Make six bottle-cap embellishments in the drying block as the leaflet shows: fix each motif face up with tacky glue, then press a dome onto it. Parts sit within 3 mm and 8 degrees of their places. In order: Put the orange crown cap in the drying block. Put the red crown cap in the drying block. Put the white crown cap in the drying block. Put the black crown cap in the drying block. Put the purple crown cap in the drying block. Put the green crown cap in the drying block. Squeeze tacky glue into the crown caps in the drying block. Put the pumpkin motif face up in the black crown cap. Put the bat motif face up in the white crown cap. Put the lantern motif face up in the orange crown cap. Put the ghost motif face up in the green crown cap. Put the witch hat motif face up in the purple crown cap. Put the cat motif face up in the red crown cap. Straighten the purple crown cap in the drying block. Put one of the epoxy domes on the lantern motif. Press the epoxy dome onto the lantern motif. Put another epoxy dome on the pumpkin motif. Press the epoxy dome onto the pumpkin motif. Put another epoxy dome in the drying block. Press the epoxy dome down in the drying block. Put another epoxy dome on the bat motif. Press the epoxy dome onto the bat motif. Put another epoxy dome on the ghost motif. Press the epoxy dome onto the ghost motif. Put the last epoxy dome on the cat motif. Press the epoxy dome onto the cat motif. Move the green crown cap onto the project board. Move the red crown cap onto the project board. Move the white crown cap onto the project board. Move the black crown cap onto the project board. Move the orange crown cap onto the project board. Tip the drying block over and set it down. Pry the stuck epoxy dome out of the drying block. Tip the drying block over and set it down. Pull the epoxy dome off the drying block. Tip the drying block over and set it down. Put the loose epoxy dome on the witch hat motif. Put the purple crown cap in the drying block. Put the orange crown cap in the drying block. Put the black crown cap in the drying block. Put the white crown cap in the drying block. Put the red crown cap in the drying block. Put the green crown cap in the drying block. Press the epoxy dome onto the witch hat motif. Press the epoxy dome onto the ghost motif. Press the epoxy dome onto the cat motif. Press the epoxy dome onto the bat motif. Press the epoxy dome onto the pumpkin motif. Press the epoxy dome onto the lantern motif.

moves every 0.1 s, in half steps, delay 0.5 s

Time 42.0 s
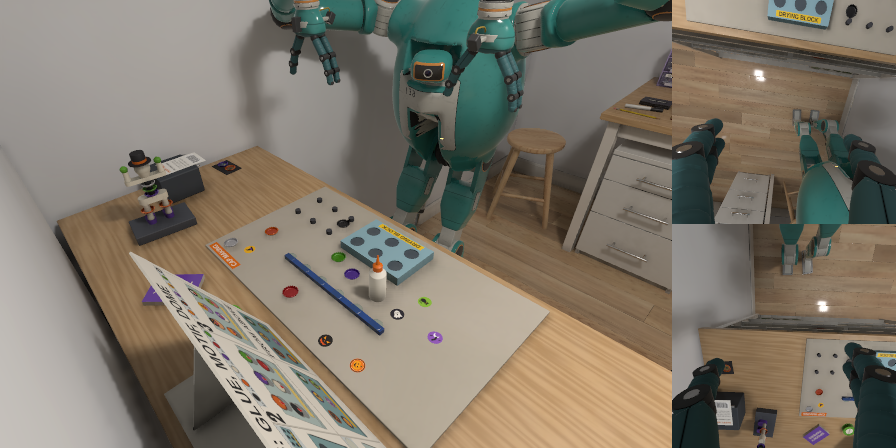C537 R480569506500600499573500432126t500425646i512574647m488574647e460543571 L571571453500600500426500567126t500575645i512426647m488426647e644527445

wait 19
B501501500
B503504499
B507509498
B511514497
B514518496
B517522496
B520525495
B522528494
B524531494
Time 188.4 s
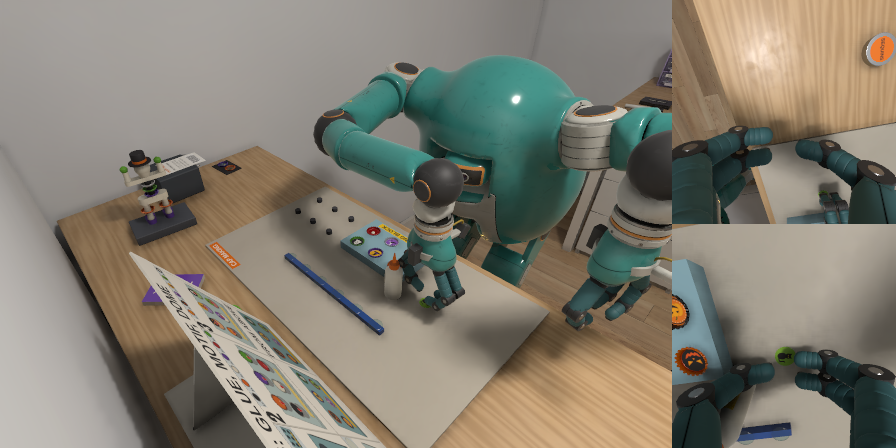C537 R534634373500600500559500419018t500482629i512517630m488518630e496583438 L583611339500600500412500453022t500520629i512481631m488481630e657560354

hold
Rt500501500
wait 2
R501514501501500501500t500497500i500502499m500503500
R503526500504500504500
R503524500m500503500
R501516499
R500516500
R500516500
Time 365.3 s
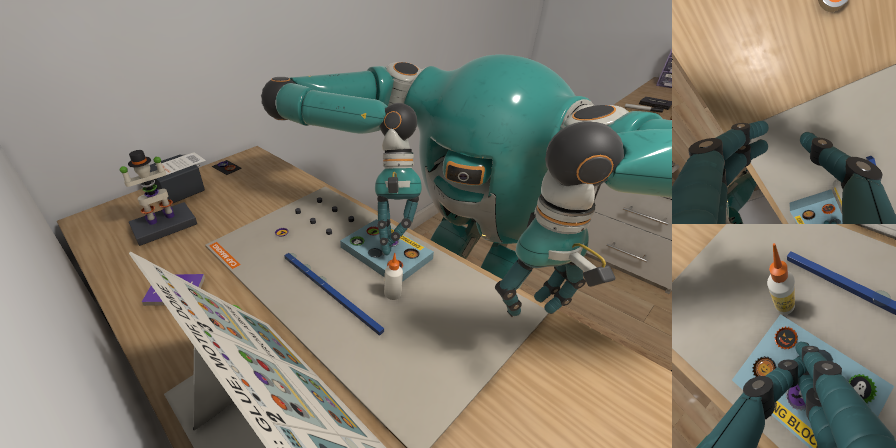C537 R524626402497587451402507518000t500519641i512522657m488522658e464575473 L566611347500600500404500473034t500526646i512475647m488475647e640563345

Rt500518486
Rt500514489
Rt500516487
Rt500515488m500494498
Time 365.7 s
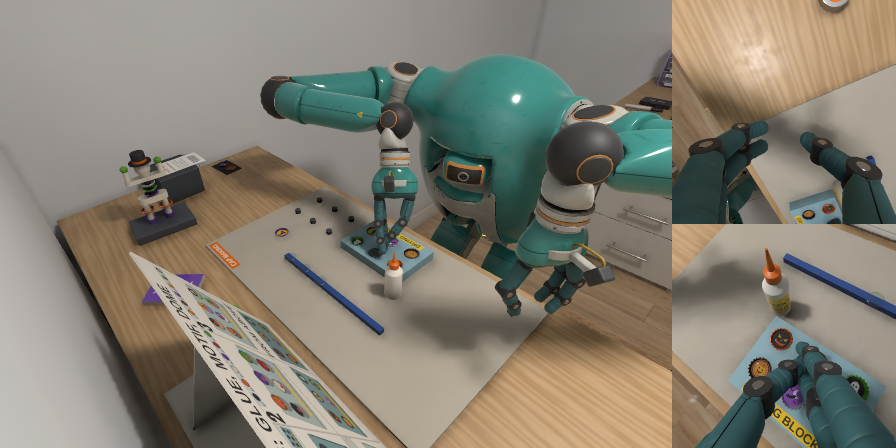C537 R522625402497587451402507518000t500519641i512522657m488522658e464575475 L566611347500600500404500473034t500526646i512475647m488475647e640563345

R500502500t500514489m500494498
R500504500t500517486m500494498
Rt500515487
hold
Rt500513490
Rt500514489m500493498
Rm500493498
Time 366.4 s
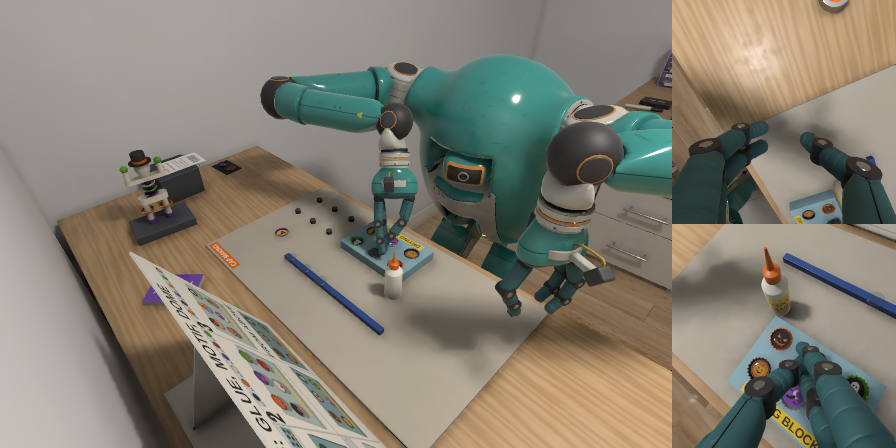C537 R522626402497587451402507518000t500520641i512522657m488522658e464575475 L566611347500600500404500473034t500526646i512475647m488475647e640563345

Rt500517486m500493498
R500502500t500513489
Rt500515487m500493499
Rt500515488m500493498
Rt500513489
Rt500514489m500493498
Rt500515488
Rt500517485
R500502500t500513489
Rt500515487
Rt500515488m500493498
Rt500513490m500493498
Rt500514490m500493498
Rm500493497
Rt500517486m500493498
R497502500t500512490m500493498
Rt500513488i500491499m500498499
Rm500497500
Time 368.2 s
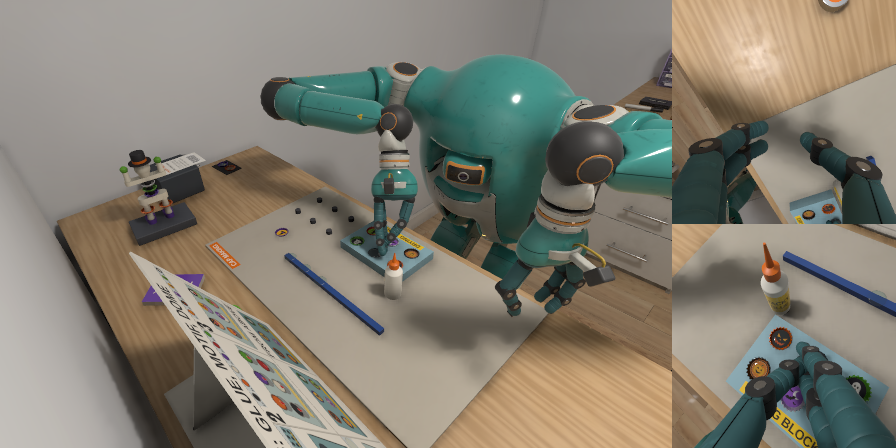C537 R522626402497587451402507518000t500520642i512522657m488522658e464575475 L566611347500600500404500473034t500526646i512475647m488475647e640563345

Rt500511490
Rt500512489i500491499m500496500
hold
Rt500515486m500498500
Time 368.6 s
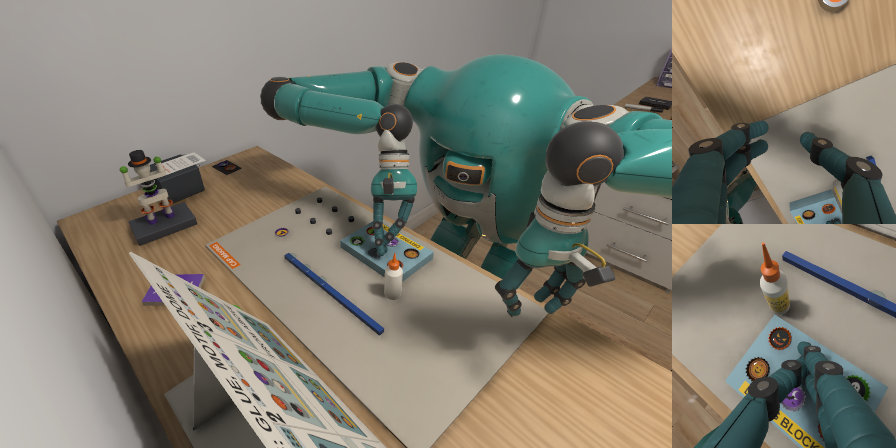C537 R522626402497587451402507518000t500522640i512525658m488521657e464575475 L566611347500600500404500473034t500526646i512475647m488475647e640563345

Rt500511489
R497502500t500513487
hold
Rt500512489
R499502499t500513488
hold
Rt500514487
R496502499t500514486
Rt500514487
Rt500514486
Rt500514487
Rt500513488
hold
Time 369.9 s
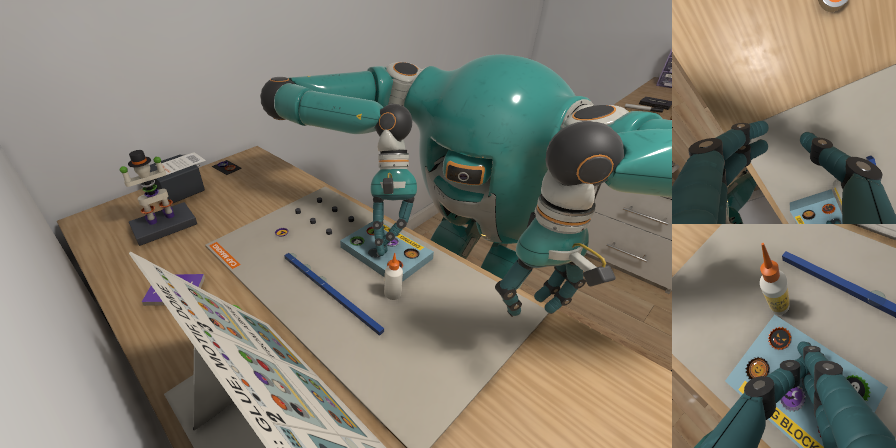C537 R522626402497587451402507518000t500521640i512524658m488521657e463575475 L566611347500600500404500473034t500526646i512475647m488475647e640563345

Rt500514488
R497502500t500513489i500492499
hold
Rt500514488
R497502500t500513488
Ri500492499
Rt500514487
hold
R497500500t500513488
Rt500514487
Rm500498500
hold
Rt500513488
Rt500514488i500492498
Rt500513489
Ri500492498
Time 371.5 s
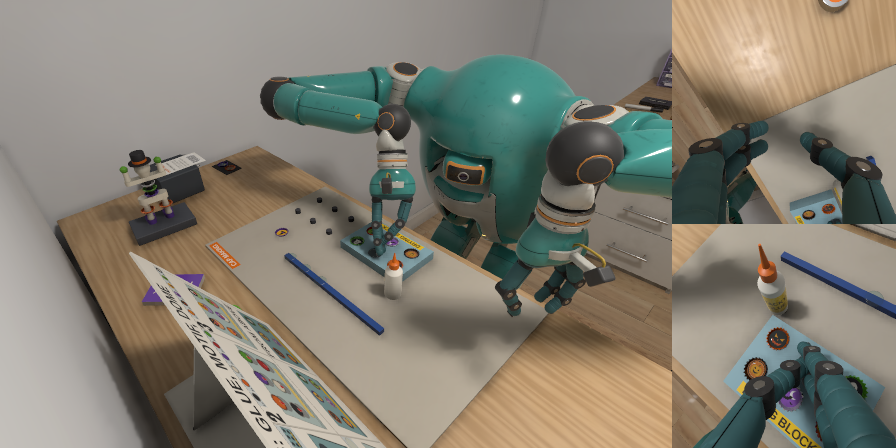C537 R521626402497587451402507518000t500522640i512524657m488522657e463575476 L566611347500600500404500473034t500526646i512475647m488475647e640563345

Rt500513489i500491498
R499500499t500512490i500493499
Ri500489498m500497499
Rt500513490i500493500
Ri500489498
Rt500512490i500492500m500497499
Rt500512489m500496499
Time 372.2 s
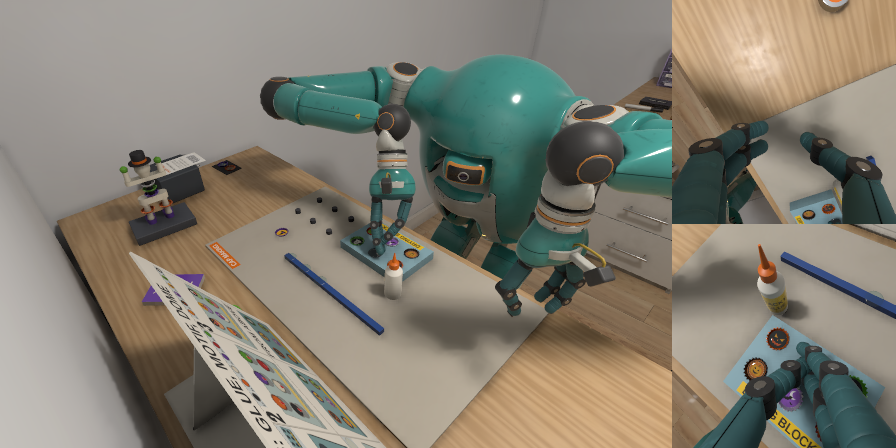C537 R521626402497587451402507518000t500522640i512522656m488522657e463575476 L566611347500600500404500473034t500526646i512475647m488475647e640563345

Rt500511490
Rt500511490m500495500
R499500501t500514487i500492499m500496500
Rt500510490m500495500
R497502500t500512488m500496500
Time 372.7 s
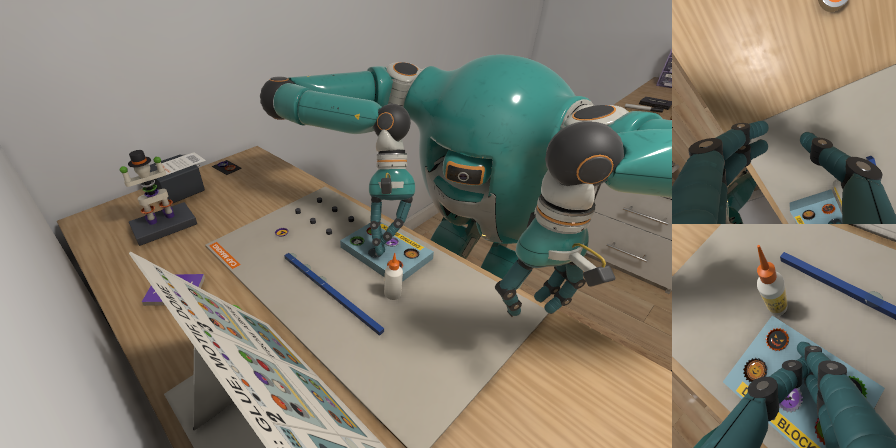C537 R521626402497587451402507518000t500523640i512525658m488522656e463575476 L566611347500600500404500473034t500526646i512475647m488475647e640563345

Ri500491498
Rt500511490i500491498m500498500
Rt500512489
Ri500491498
Rt500515487i500490498
Rt500511491i500493499
R499500499t500513489i500489498
Rt500511492i500494500m500498499
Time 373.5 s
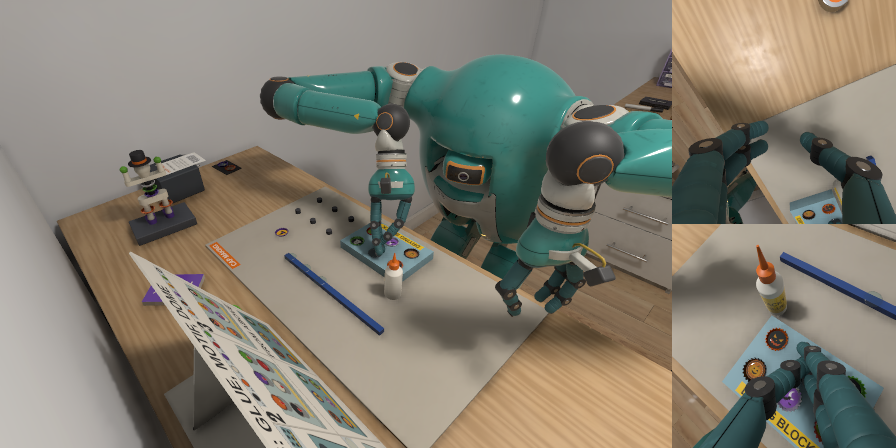C537 R521626402497587451402507518000t500522640i512522657m488521657e463576476 L566611347500600500404500473034t500526646i512475647m488475647e640563345

Rt500511491i500489499
Rt500510492i500493500
Rt500514487m500497499
Rt500510491m500496500
Rt500512489m500497500
R500498500t500514487i500492499m500495500
Rt500511490m500497501
R500498500t500512489
Rt500510490i500491498m500497500
Rt500513489m500496499
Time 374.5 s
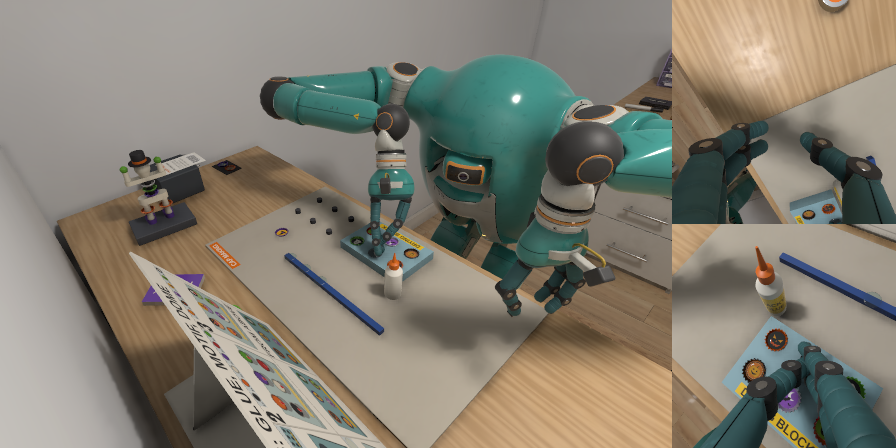C537 R521626402497587451402507518000t500522640i512524658m488521657e463575476 L566611347500600500404500473034t500526646i512475647m488475647e640563345

Rt500512490i500492498
Rt500511492i500491498m500497499
R500496500t500511491i500490498
R500492500503500503500t500514488i500493499m500497499
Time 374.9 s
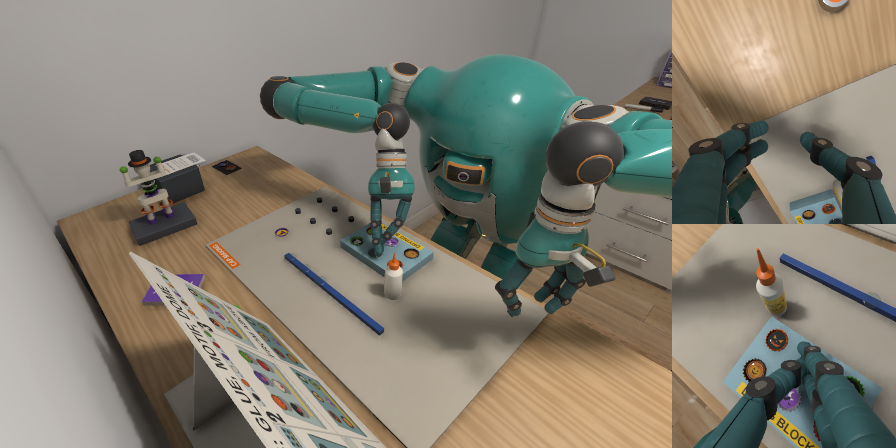C537 R521626402497587451402507518000t500522640i512523657m488523658e463575476 L566611347500600500404500473034t500526646i512475647m488475647e640563345

R501494499510498515500t500512490i500489498m500496498
R503502494518496528500t500511491i500493500m500495498
R503506494514496535500t500509493i500488499m500495499
R500508497507498537500t500509491i500492500
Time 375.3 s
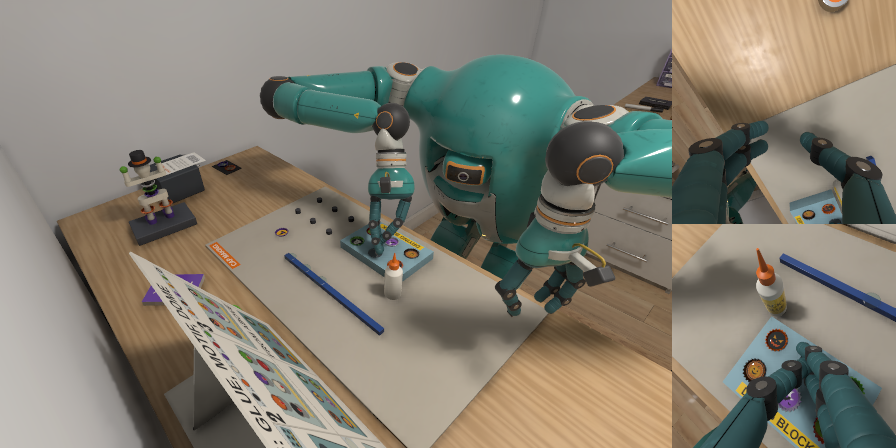C537 R521625402497587451402507518000t500523639i512522656m488523657e463575476 L566611347500600500404500473034t500526646i512475647m488475647e640563345

R496510502503500538500t500510491i500491499e541472448
R494512503503502535500t500512489m500496500
R496512502501500525500t500510491i500491498
R496510499500500514500t500508493i500491498m500496500
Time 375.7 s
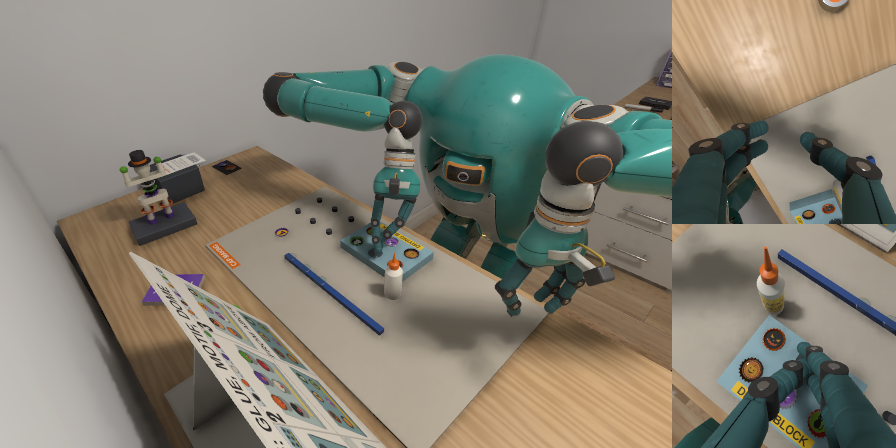C537 R521625402482590459402488516000t500524639i512524657m488522656e469570467 L566611347500600500404500473034t500526646i512475647m488475647e640563345

R497506500t500509492m500496500
R497504500t500510492i500490497m500496501
Rt500509493i500492498m500495500
Rt500510492i500489497m500496500
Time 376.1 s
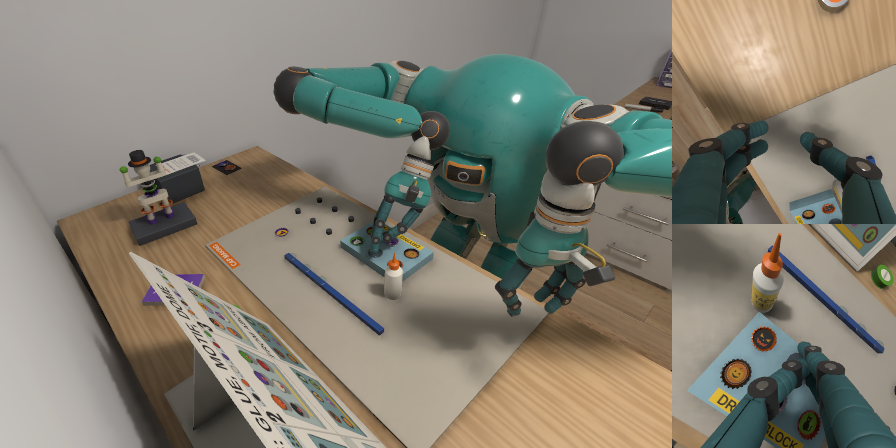C537 R519627402460583461408464516000t500524639i512524657m488522656e476566457 L566611347500600500404500473034t500526646i512475647m488475647e640563345

Rt500508493i500494500m500496499
Rt500510492i500494500
Rt500508494m500496499
R501502501
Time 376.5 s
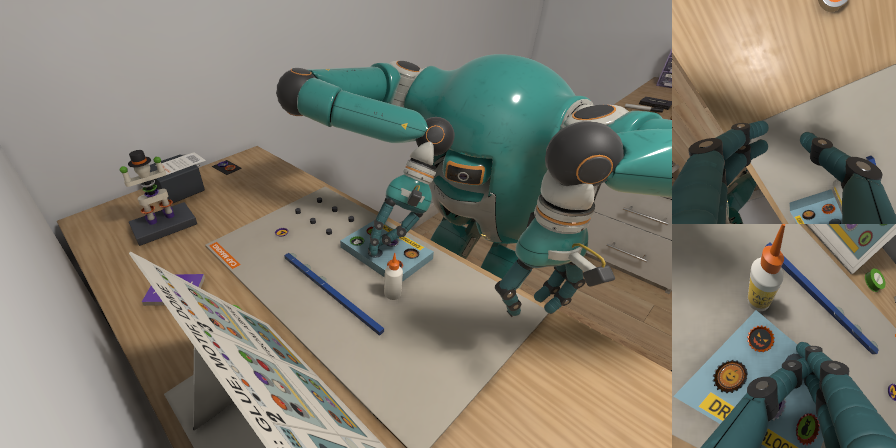C537 R519628402458582461409462516000t500523639i512522656m488524657e477566456 L566611347500600500404500473034t500526646i512475647m488475647e640563345

Rt500510492i500489499m500496499
R500502500i500492500m500495499
Ri500490499
Rt500509492i500492499m500496500
Rm500495500
Rt500509493m500496500
hold
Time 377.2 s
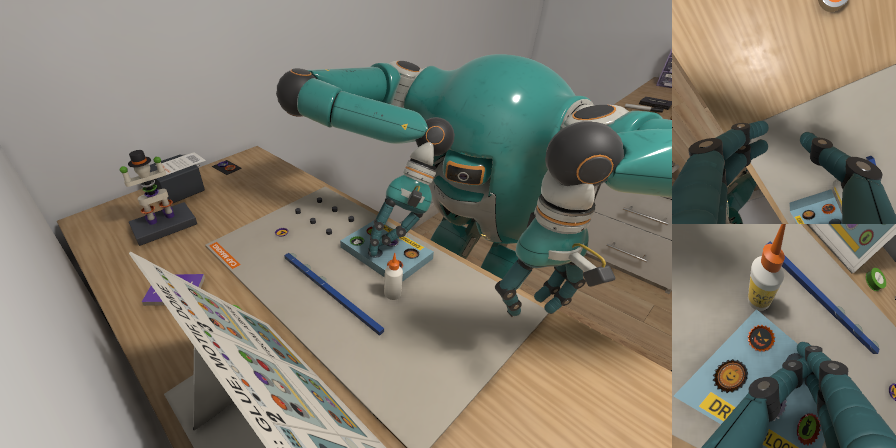C537 R519629402459582461409462516000t500524640i512523657m488523657e477567456 L566611347500600500404500473034t500526646i512475647m488475647e640563345

R500502500i500492498m500497500
hold
Ri500492499m500496500
hold
Ri500489499
Ri500490499
Ri500491500m500496499
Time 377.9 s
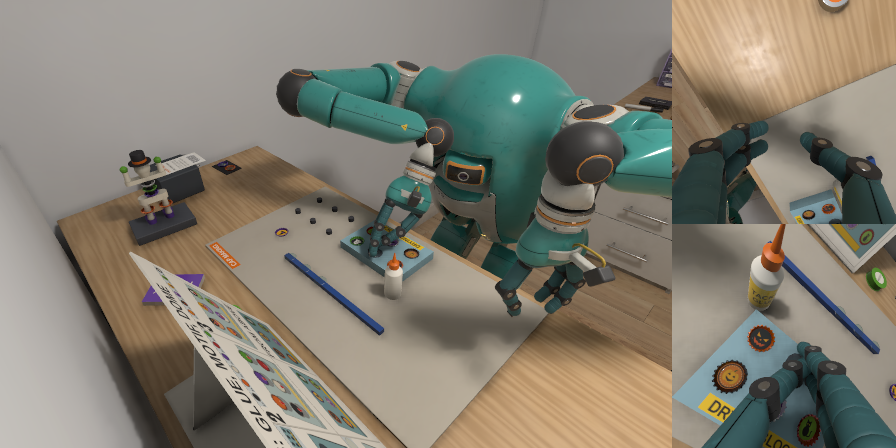C537 R519629402459582461409462516000t500524640i512523657m488525658e477567456 L566611347500600500404500473034t500526646i512475647m488475647e640563345

R500502500i500492500
Rt500509493m500496499
Ri500493499
Rt500509494m500495499
Ri500492498
Ri500490498m500495500
Rt500509494i500490497
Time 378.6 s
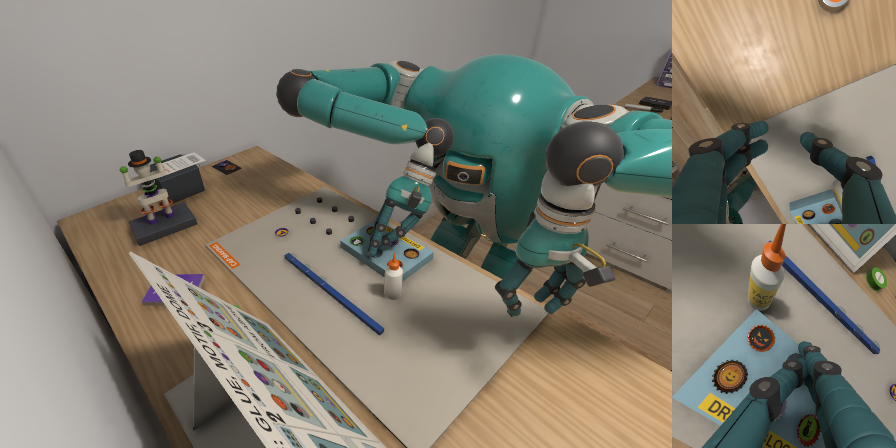C537 R519629402458582461409462516000t500524640i512526658m488524657e477567456 L566611347500600500404500473034t500526646i512475647m488475647e640563345

R501502499t500507495m500496500
Ri500493497m500496500
Rt500507495i500491497
Rt500506495i500492499
Rt500506495m500495500
Rt500506496m500495500
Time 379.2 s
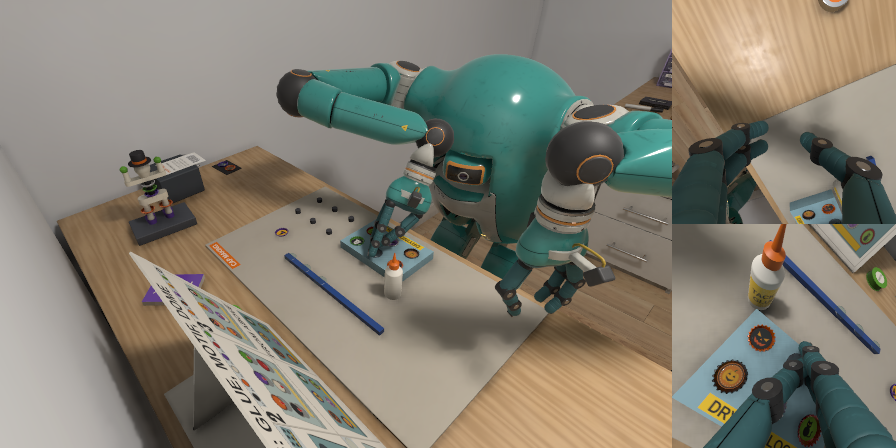C537 R519629402458582461409462516000t500524640i512523657m488524657e477567456 L566611347500600500404500473034t500526646i512475647m488475647e640563345

R500502500t500507495
R503502500t500507495i500493500m500493499
Rt500507495i500492500
Rt500507496i500492500m500493498
Rt500507495m500495499
